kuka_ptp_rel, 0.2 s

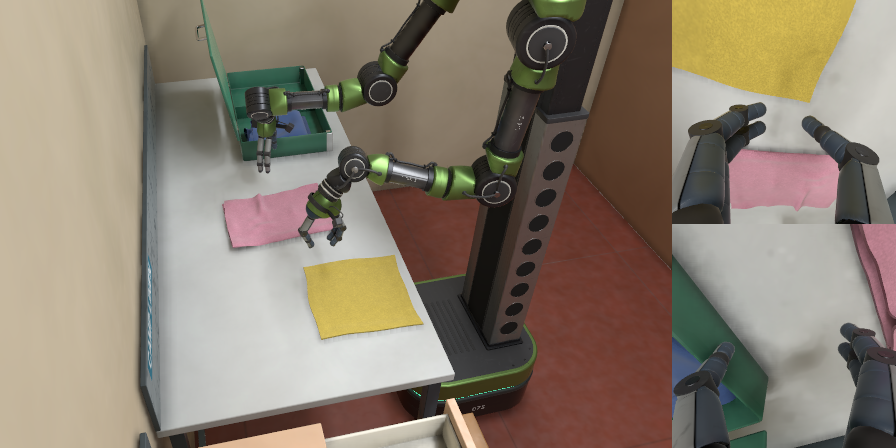R joints 4 25 65 -38 -103 -76, 592 -322 860, 0 1 -100, 39 92 0, 118, tips 0 -66 147, 12 69 147, -12 69 146. L joints -15 -1 104 -18 -63 -154, 527 137 888, 6 0 -100, 99 15 6, 39, tips 0 29 146, 12 -28 147, -12 -28 147. Torso joints 698. Base. Camera 784 1302 1953, -19 -74 -65, -97 24 1

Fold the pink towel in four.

R: GRIP(122.3)
R: SET_thumb({thumb_x 0.0, thumb_y -1.5, thumb_z -0.9})
L: PTP_REL {A1 -0.05, A2 0.01, A3 0.00, A4 -0.05, A5 -0.03, A6 0.04}
L: GRIP(39.3)
SET_base({forward -0.6, left -5.2, turn_left 0.00})
